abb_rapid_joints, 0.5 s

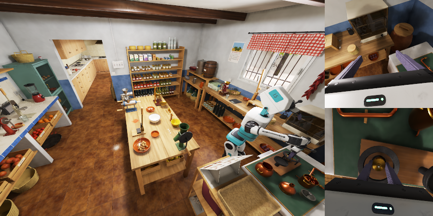R joints 108 3 -115 86 -74 69 -88, 460 25 75, 9 -3 -100, -26 -97 0, 48. L joints 7 147 55 126 -52 108 -64, 267 293 429, 35 61 -71, 86 -50 0, 128. Torso joints 371. Base. Camera 174 -1532 1172, -67 50 -55, 59 81 1
T_ROB_R: MoveAbsJ [108.2,2.5,-114.6,85.8,-74.2,69.2,-87.7], vmax, fine, tool0;
T_ROB_R: g_MoveTo 47.8;
T_ROB_L: MoveAbsJ [7.4,147.0,54.6,126.0,-51.7,108.3,-64.2], vmax, fine, tool0;
T_ROB_L: g_MoveTo 128.0;
Set_torso [370.9];
Set_base [0.0,0.0,0.0];

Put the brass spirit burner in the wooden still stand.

T_ROB_R: MoveAbsJ [106.3,2.0,-115.8,85.5,-75.9,67.5,-87.1], vmax, fine, tool0;
T_ROB_R: g_MoveTo 37.8;
T_ROB_L: MoveAbsJ [7.3,147.0,54.6,126.0,-51.8,108.2,-64.2], vmax, fine, tool0;
